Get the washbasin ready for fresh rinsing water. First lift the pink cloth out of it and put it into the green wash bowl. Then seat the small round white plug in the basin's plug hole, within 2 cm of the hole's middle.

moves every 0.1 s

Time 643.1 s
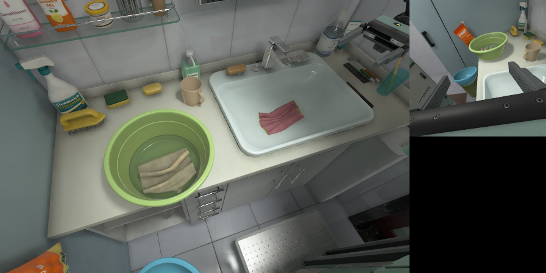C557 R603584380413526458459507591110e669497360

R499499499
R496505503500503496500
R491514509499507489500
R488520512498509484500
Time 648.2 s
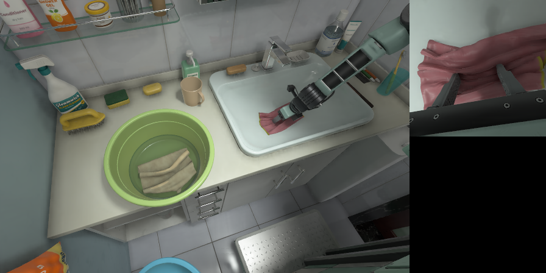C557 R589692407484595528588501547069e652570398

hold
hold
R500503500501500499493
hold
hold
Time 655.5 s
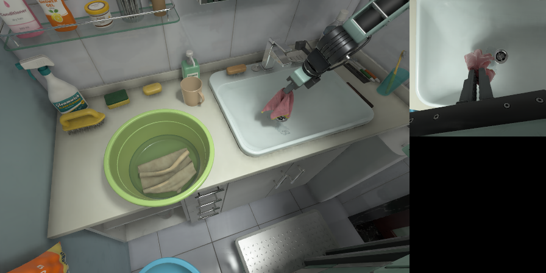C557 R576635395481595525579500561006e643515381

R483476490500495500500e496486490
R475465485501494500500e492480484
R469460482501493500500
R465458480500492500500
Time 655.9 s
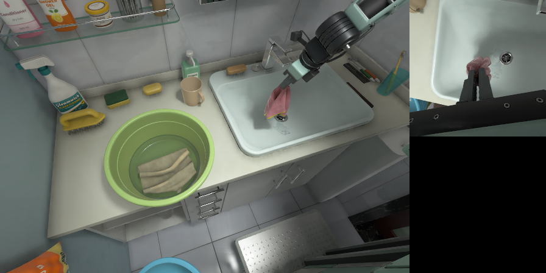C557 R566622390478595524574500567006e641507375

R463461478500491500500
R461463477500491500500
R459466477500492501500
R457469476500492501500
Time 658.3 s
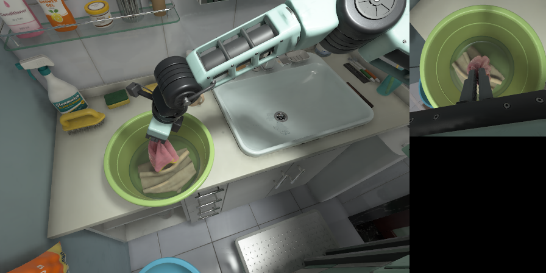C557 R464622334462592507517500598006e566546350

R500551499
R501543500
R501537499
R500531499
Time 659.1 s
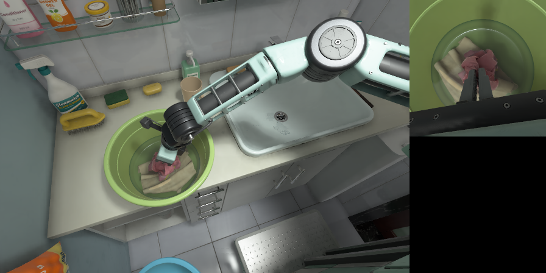C557 R464649333461592507517500598006e562562348

hold
hold
hold
hold
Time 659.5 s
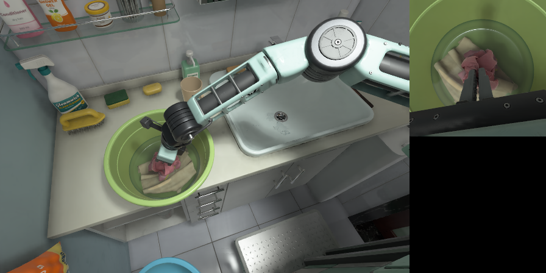C557 R464649333462592507517500598006e562562348

R501499500
hold
hold
hold
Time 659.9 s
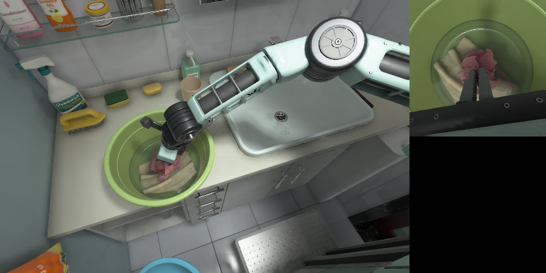C557 R464649334462592507517500598006e563562348

R501499499500500500540
hold
hold
hold
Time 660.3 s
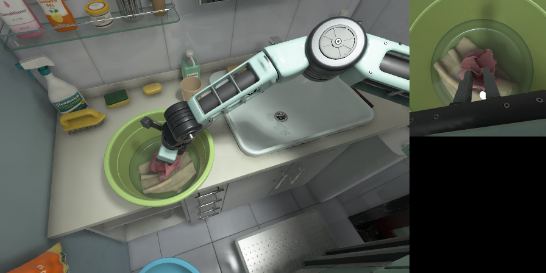C557 R464649334462592507517500598036e563561348

hold
hold
R501497500
R503487503500504500500
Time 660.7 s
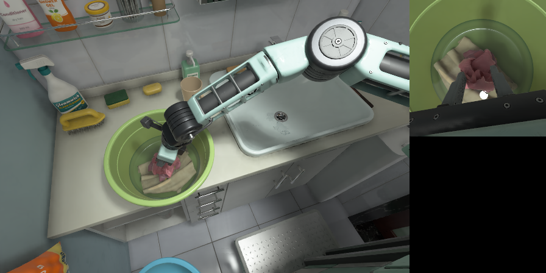C557 R464649334462592507517500598046e563561348

R506474508501509500500
R511462515502514501500
R516457522502517501500
R522459530502519501500
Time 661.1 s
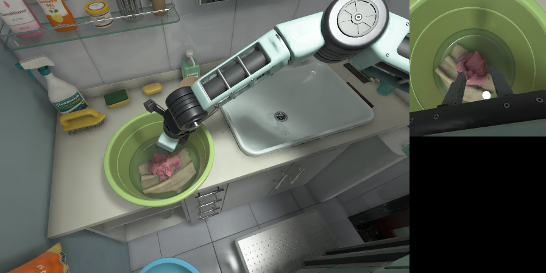C557 R468635340462591515535499594046e566549351

R528467536502520500500
R532478541502519500500
R534487544502519501500
R535495546502519501500
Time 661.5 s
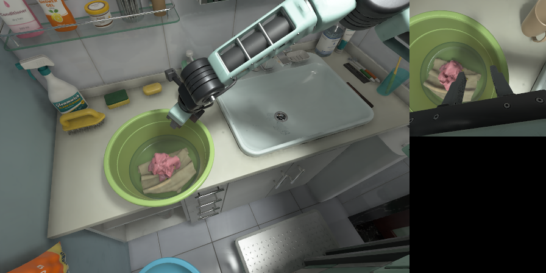C557 R480625357468590528559497580046e575536357

R535499546502519500500
R536502547502519500500
R536503545502519501500e518493515
R537502546503519501500
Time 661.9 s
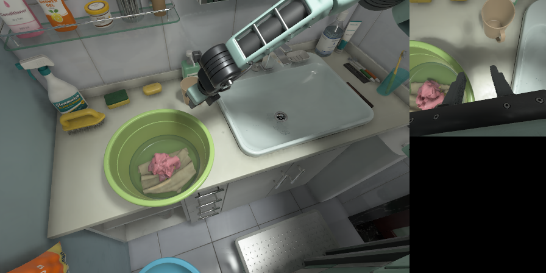C557 R495626376476589538579496561046e583531363

R536502545502519500500
R536501546502519500500
R536501546502519501500
R536502545503519501500
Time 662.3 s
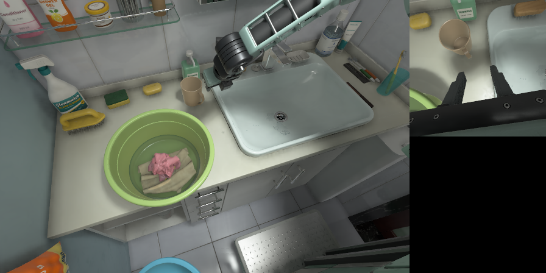C557 R510627396486588546593495537046e590529368

R537502545502519501500
R537502545502519500500
R537502546502519500500
R536504544502518501500
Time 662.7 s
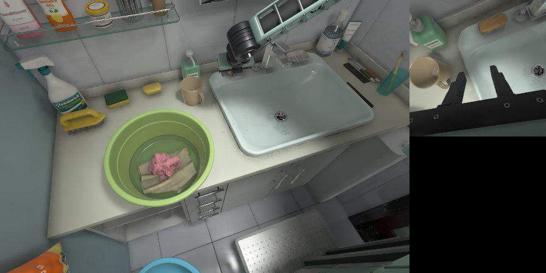C557 R523628413497587550599495514046e596530373

R536505544503519501500
R536508543503519501500
R535511543502519501500
R535515542502519501500
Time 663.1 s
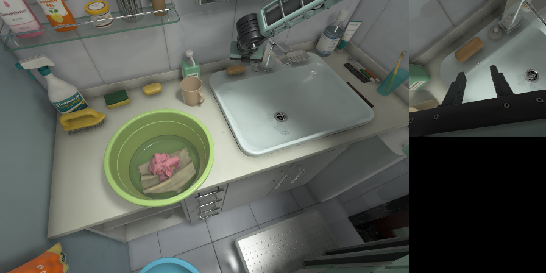C557 R540632434511585552598497483046e600535378

R534518541502519500500
R532523539502518500500
R530526537503518501500
R525525529502515501500
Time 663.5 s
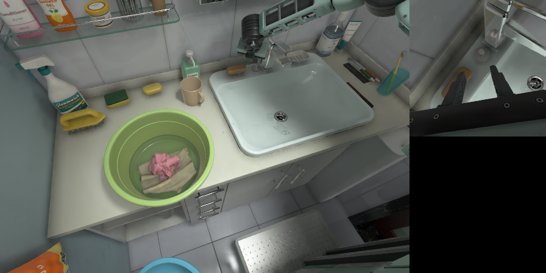C557 R554642450524584549590499457046e601547384

R518520522502512501500
R510512512501507500500
hold
R500499499
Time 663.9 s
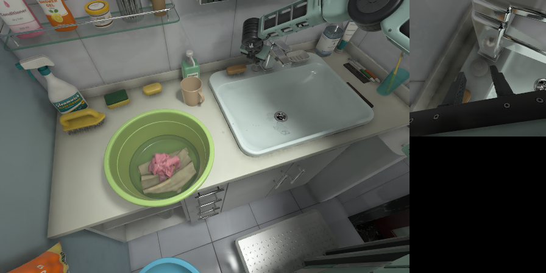C557 R559648457530583547585500447046e601556385

hold
hold
R503507503500500500493
R505514507
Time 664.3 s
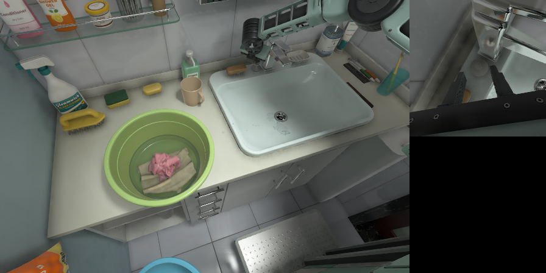C557 R559648457530583547585500447046e601556386

R507518509
R506515509
R505514507
R504511505
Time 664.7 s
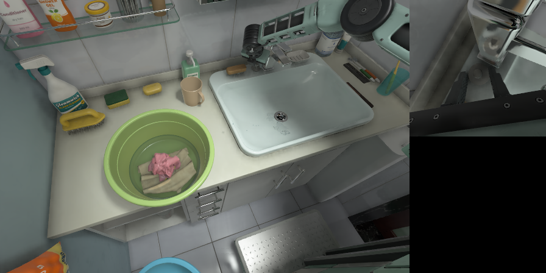C557 R562656461530583547585499447039e601564386

R502505503
R501501501
hold
hold
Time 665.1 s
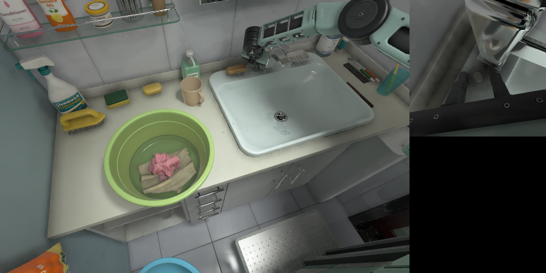C557 R562658462530583547585500447039e601565387

hold
R500499499501500500461
hold
hold
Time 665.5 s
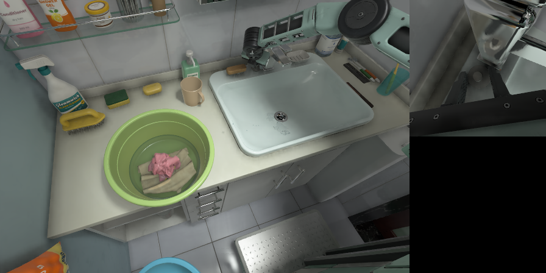C557 R562658462530583547585500447039e601565387

hold
hold
hold
R500493496
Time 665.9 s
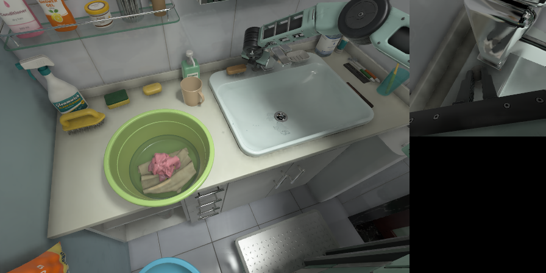C557 R562658462530583547585500447014e601565387

R498483490
R499479480500496500500
R502484466500489500500
R508493457500485500500
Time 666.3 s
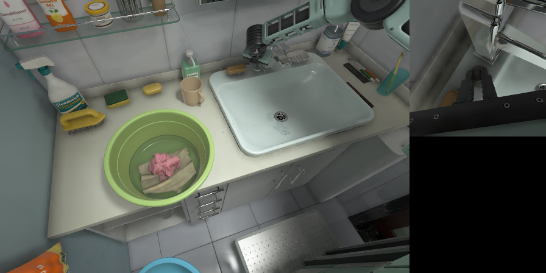C557 R562652454526583550588500453014e604552386

R511499452499483500500
R513505451499482500500
R515508452499482500500
R517512454499482500500e510481497
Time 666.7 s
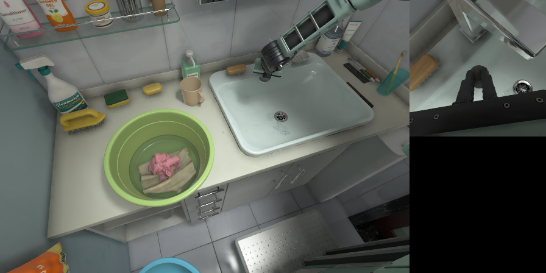C557 R567653435512583555597501477014e608536384

R520515457500482499500e512489501
R523518461500482499500
R523519467500482500500
R524521473500482500500
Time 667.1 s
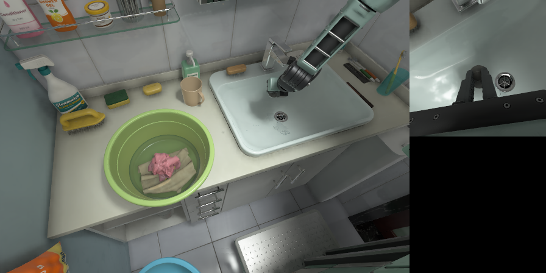C557 R576660419499583556600500503014e614535385

R524523477500481500500
R525525481500481500500
R526526485500482500500
R524525489500483500500
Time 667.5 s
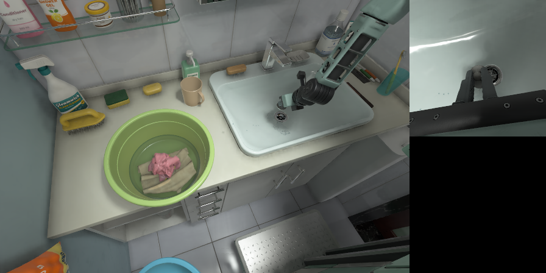C557 R587671411484583553596499529014e625543392

R521523492500485500500
R516517495500489500500
R508507498500494501500
hold
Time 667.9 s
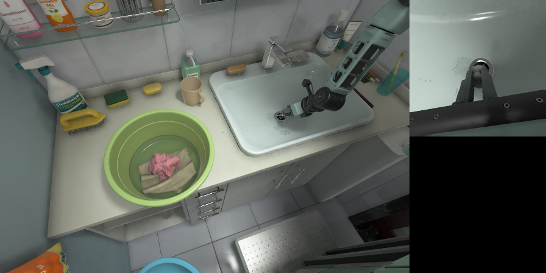C557 R593678409476583550590500544014e634550395

R500499499500500500500
R499499499
hold
hold
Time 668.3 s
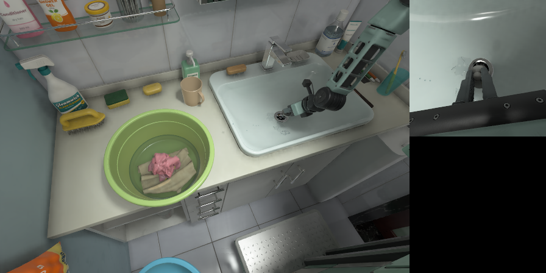C557 R593678409475583550590500544014e635550395

hold
hold
R499499499
hold
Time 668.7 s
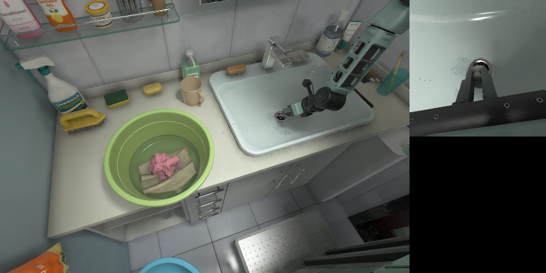C557 R593678409475583550590500544014e635550395

hold
hold
R498507504
R496514509
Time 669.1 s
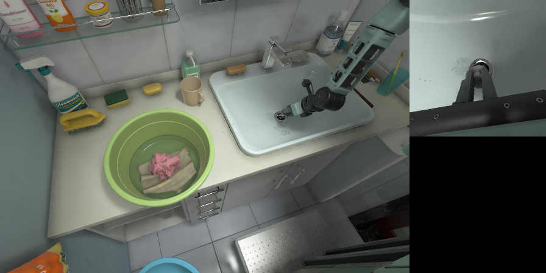C557 R593678409475583550590500544014e634551395

R495520510
R496521508e493521502
R498519504
R499513501
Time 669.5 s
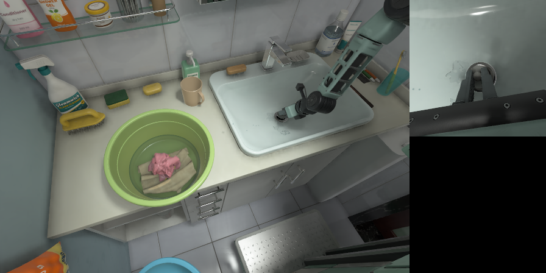C557 R591688413475583550590500544014e632559396

R500510500
R500509499
R500505500
hold
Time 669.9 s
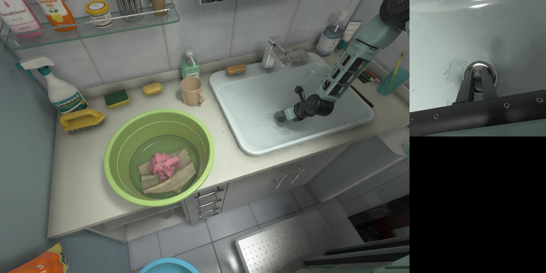C557 R591691413475583550590500544014e633562397

hold
R499503500500500500532
hold
hold
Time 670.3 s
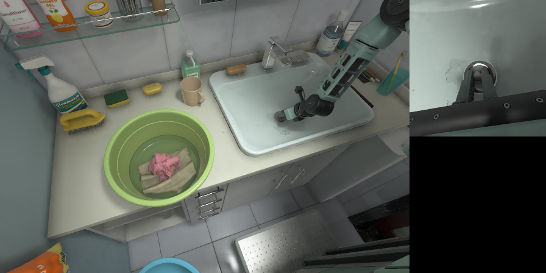C557 R591691413475583550590500544025e633562397

hold
hold
hold
R501493499
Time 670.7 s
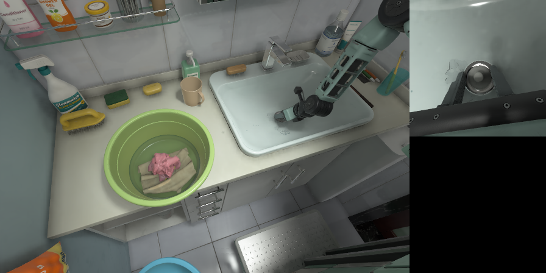C557 R591692414475583550590500544046e632563397

R501483498
R502472495499500499500
R503462493498500498500
R504457490495500497500e496449489
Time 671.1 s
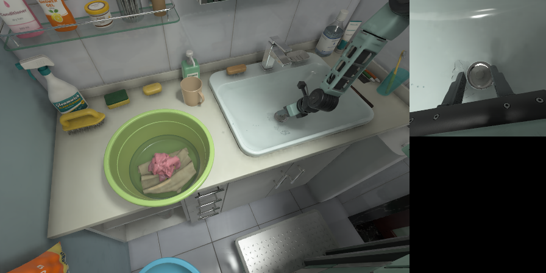C557 R592684412476584549590500544046e633552396

R505455487491500496500e492441483
R506456485489500495500e489440478
R506458485489500495500e487443473
R505463487491500495500e486451473
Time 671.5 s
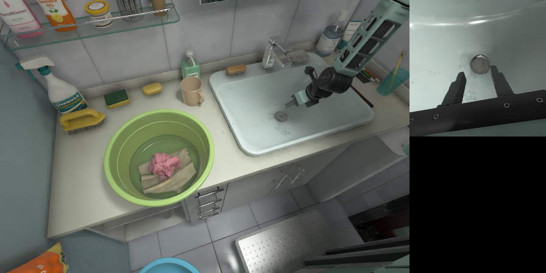C557 R594664407482591537590500544046e629528387

R504470489492500496500e487462476
R503480493495500497500e491475483
R502491496e494489491
hold
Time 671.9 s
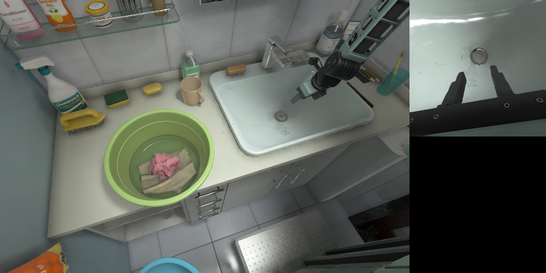C557 R596655404485594530590500544046e626517380

hold
hold
hold
hold
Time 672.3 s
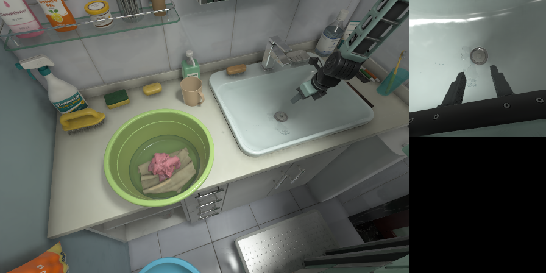C557 R596655404486594530590500544046e625517380

hold
R501500499
hold
hold
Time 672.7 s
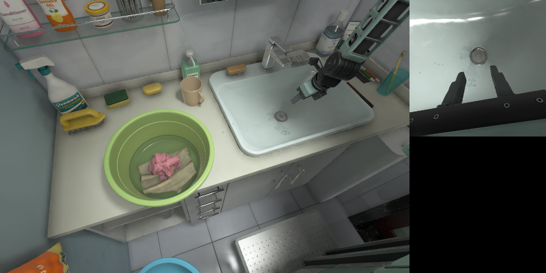C557 R596655404486594530590500544046e626518380

hold
hold
hold
hold
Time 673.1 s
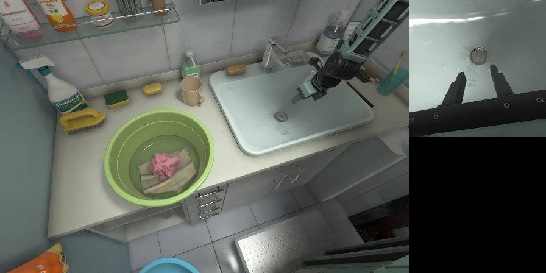C557 R596655404486594530590500544046e626518380

hold
hold
hold
hold
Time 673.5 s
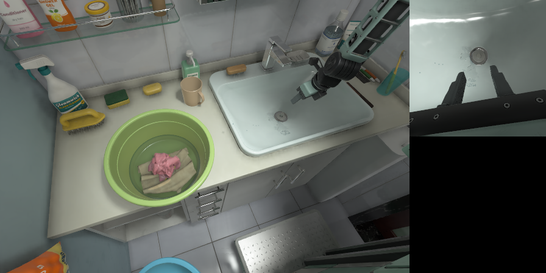C557 R596655404486594530590500544046e626518380

hold
hold
hold
hold
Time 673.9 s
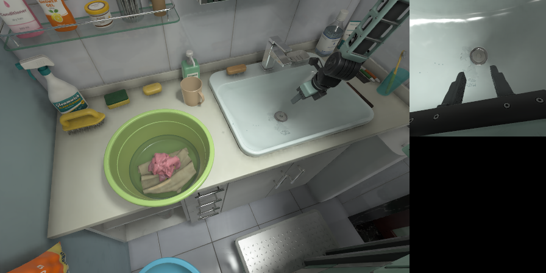C557 R596655404486594530590500544046e626518380

done
